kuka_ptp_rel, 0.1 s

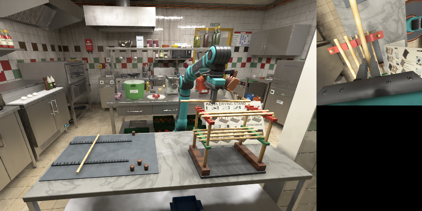R joints 20 6 65 0 109 -86, 634 -210 361, 0 -1 -100, -91 40 0, 11. Base. Camera 1146 -753 589, -85 40 -34, 42 91 0

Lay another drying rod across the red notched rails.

PTP_REL {A1 -1.52, A2 0.42, A3 -0.21, A4 0.02, A5 -0.18, A6 0.63}
GRIP(5.8)
